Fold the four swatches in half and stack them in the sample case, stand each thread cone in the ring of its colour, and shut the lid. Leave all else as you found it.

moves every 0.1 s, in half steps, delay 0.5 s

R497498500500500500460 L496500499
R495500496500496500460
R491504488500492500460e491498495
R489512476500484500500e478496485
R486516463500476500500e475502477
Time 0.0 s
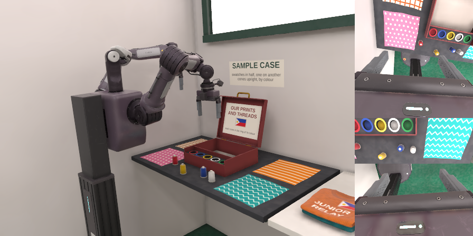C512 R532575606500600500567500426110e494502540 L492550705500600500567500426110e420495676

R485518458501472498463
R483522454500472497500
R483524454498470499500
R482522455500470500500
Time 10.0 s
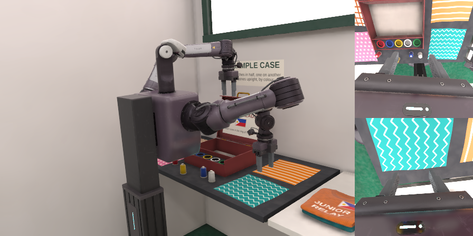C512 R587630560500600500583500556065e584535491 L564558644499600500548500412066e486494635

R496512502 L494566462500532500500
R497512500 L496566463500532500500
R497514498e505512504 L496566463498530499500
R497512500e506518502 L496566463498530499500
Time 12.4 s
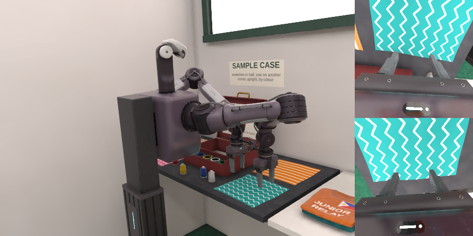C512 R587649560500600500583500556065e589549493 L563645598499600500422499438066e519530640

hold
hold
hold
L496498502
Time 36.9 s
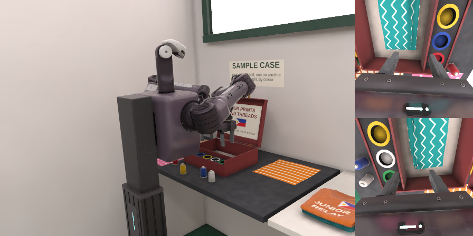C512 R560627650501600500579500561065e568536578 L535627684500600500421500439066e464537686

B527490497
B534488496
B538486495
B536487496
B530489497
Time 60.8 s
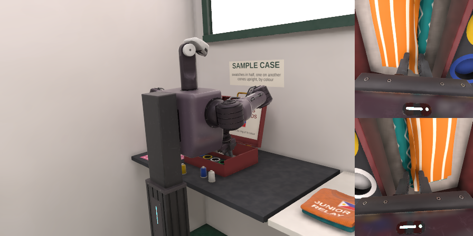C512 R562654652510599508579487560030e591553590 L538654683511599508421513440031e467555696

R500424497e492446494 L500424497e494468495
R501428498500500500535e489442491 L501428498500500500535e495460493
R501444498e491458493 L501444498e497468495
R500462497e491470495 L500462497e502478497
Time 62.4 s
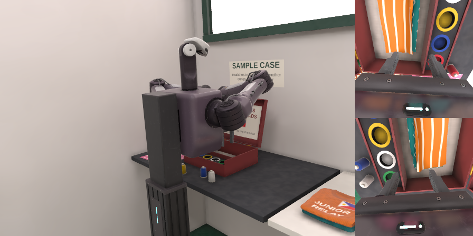C512 R559627651500600501579499562065e589535589 L534627683500600500421500439066e461544694

R501498496 L501498496 B490532572
B490532570
B491530566
B493527560
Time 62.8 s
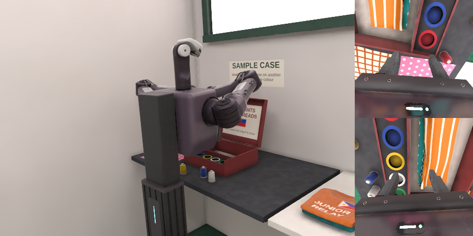C512 R540627664500600501570499571065e579535605 L511627692500600500430500429066e439544694

B494522551
B495517539
B497511526
B499505512
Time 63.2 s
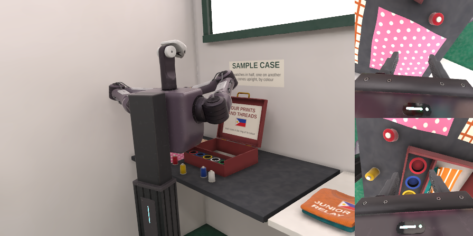C512 R500627681500600501551499586065e551535635 L466627701500600500449500414066e392544684

hold
hold
R503500502500506500482 L508500509500506500481 B500500500
R502502507497514500500 L511502524500514500500
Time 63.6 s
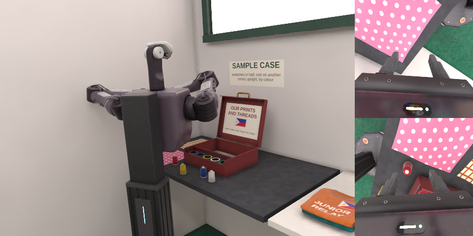C512 R478627686500600501539499592065e538535645 L441627701500600500461500408066e375544676

R506506515499522502500 L522506540500520500500
R510510523500526500500 L533510552500526500500
R515516527500528500500 L541514555500530500500
R516520525500530500500 L541518555500530500500
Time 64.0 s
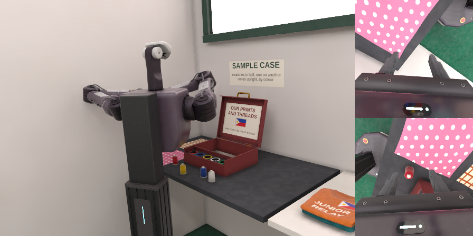C512 R476627686500600501537499593065e535535647 L439627701500600500462500407066e372543675

R514522524501528498500 L536522551502526501500e559490531
R510526523503524500500 L531526545503524500500
R507528521502520501500 L529528541501520498500
R509532517500518500500 L526532535500518500500
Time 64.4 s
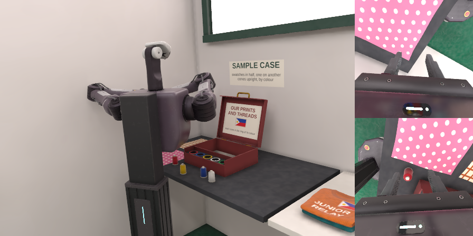C512 R476629691500600500552500585048e534539648 L444629711500600500447500415047e382541682

R509540517500516500500 L525538533503518500500
R508546516500514500500 L523546529503514500500
R506550512502512501500 L517550521500510500500
R505550507502508501500 L511550511500508500500
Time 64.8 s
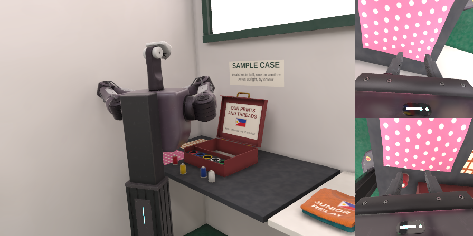C512 R479635697500600500569500573047e532544649 L452635723500600500431500427047e393541688

R502548501 L506546505
R500542497 L501540498
R501532496e488514503 L500532497
R502522497e488510499 L500522497
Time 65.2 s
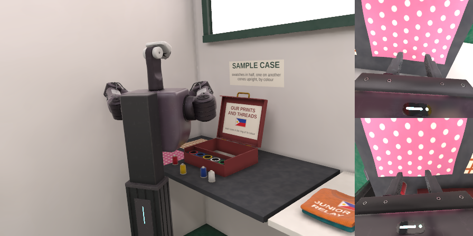C512 R481643701500600499576500565047e530549650 L456643729500600500424500435047e400544691

R502516497 L502518497
R501516496 L501516496
R501512498 L500512497
R501510498 L500510497
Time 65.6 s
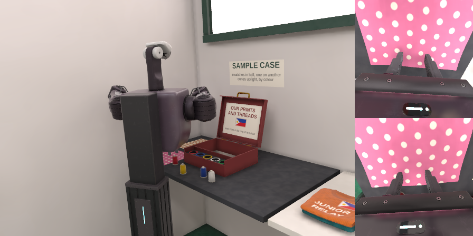C512 R481654702500600500578500562047e528556651 L458654732500600500422500438047e404549693

R501508496 L501508498
R501506496 L501506498
R502504497500500500497
R502504497500500500490
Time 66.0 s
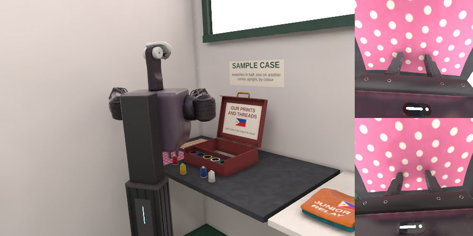C512 R481659702499600500578500562047e527558651 L458659731500600500422500438047e405552694

R502504497500500500497
hold
R502504497500502500509
hold
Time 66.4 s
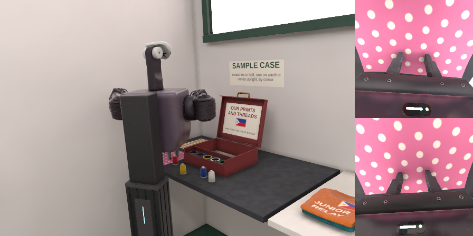C512 R481661702500600500578500562047e527560651 L458660731500600500422500438047e406553694

hold
hold
hold
hold
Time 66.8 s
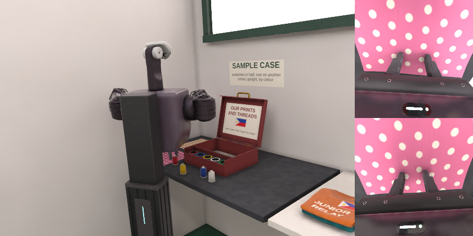C512 R481661702500600500578500562038e527560651 L458660731500600500422500438047e406553694

hold
R501504498500500500494 L500504497500500500494
hold
hold
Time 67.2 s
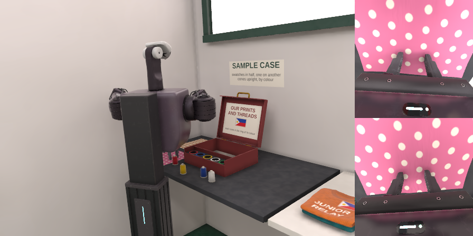C512 R481661702500600500579500562046e527560651 L458660731500600500422500438047e406553694

hold
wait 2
R502504497500500500493 L500504497500500500493
hold
hold
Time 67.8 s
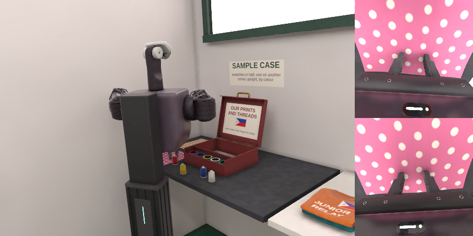C512 R481661702500600500579500562041e526560651 L458660731500600500422500438042e406553694

hold
R502504497500500500493 L500504497500500500494
hold
hold
hold
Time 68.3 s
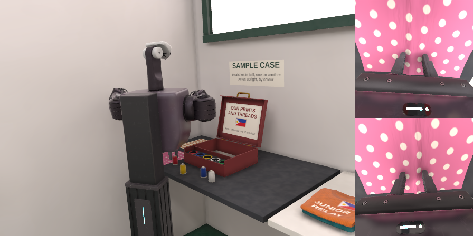C512 R481661702500600500579500562035e526560651 L458660731500600500422500438036e406553694

R502504497500500500493 L501504498500500500492
hold
L500504497
hold
R502504497500500500493 L500504497500500500494
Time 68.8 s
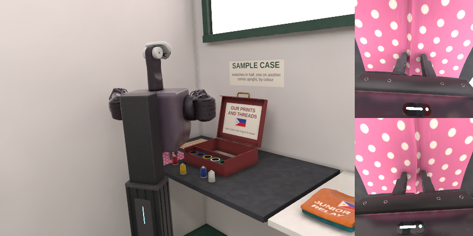C512 R481661702500600500579500562029e526560651 L458660731500600500421500438030e406553694

hold
hold
hold
R501504498500500500493 L500504497500500500493
hold
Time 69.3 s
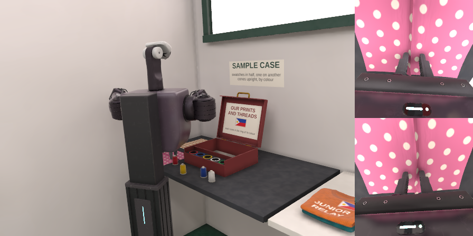C512 R481661702500600500579500562018e526560651 L458660731500600500421500438018e406553694

hold
hold
R502504497500500500494 L500504497500500500494
R502504497500500500494 L500504497500500500494
hold
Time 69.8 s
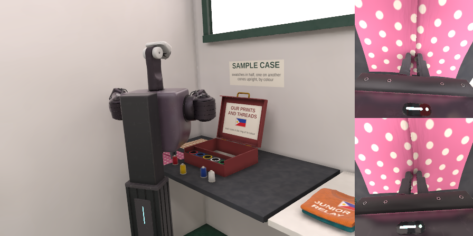C512 R481661702500600500578500562011e526560651 L458660732500600500421500438012e406553694

hold
hold
hold
hold
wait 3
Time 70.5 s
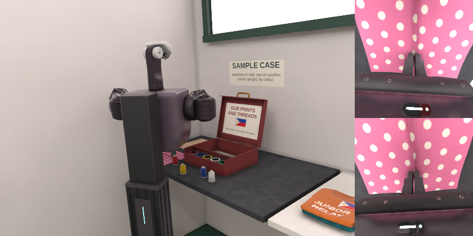C512 R481661702500600500578500562003e526560651 L458660732501600500421501438004e406553694

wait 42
R499496494 L495496496499500502500
R499486494500502500500 L495486496499500504500e512488501
R500472497500502500500 L498472496500500503495
R502462497 L501460496e498492499
R504452495 L502452497e490496497
R502444497 L501446498
R502438497 L501438498
R502432497 L501430498
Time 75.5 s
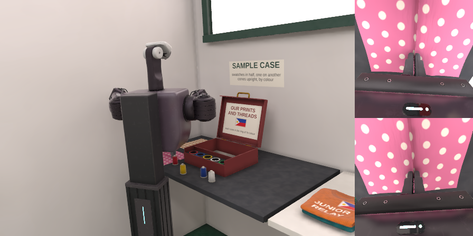C512 R481660702500600500579500562002e527559651 L458660732499600500421499438003e406552694

R502430497 L502428497e502464494
R504428498e493450492 L504426498e508462493
R506426499e491442488 L506424499500500500500e506466492
R510422500501500498500e490440484 L510424500501500498500e506468492
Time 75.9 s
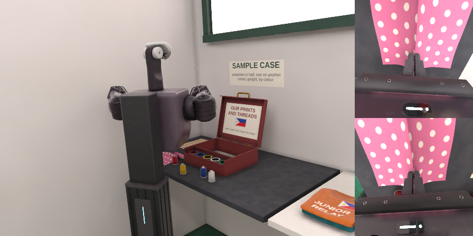C512 R481648702500600500579500561002e529551651 L458648732499600500421500438002e402547692

R517420501504500495500e492438481 L519420502504502495500e509462492
R524418501505502494500e492436478 L526418503505502494500e513454487
R533426500506502492500e491442475 L533424503506500492500e516454487
R539436503506500492500e497456478 L538436504506500492500e517468491
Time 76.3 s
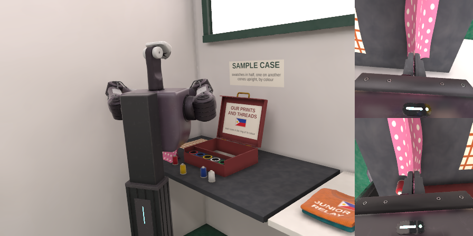C512 R482632703500600500579500561002e530540649 L458632732499600500421500438002e401539690

R542456502506500492500e505472484 L542456505506500492500
R547474502505500491500 L548474504506500492500
R558484500505500491500 L557484502506500492500
R570486499506502492500 L570486499506500492500
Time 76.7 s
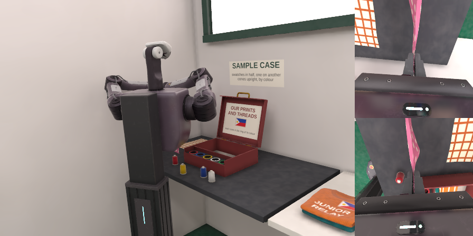C512 R486615704504600503579495561002e530525643 L463615733503600503421504439002e402529687

R581490495506500492500 L581488495506500492500
R587492490506500492500 L584490490507500491500
R586492489506500492500e546486478 L584494487507500491500
R580494486506500492500e541486477 L580496486506500492500
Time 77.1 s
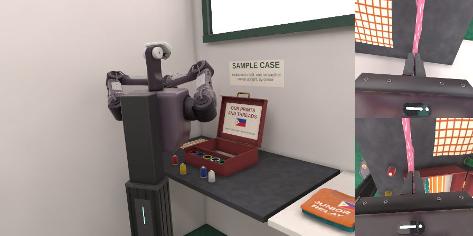C512 R495606705510599507579487560002e534520640 L473606734509599507421512439002e406527687

R575496483506500492500e543490478 L574496484506500492500
R572498480505500494500e544494476 L572498480505500494500
R571500477503500492500e543496475 L571498477505500494500
R572500473503500492500e542498472 L573498476505500494500
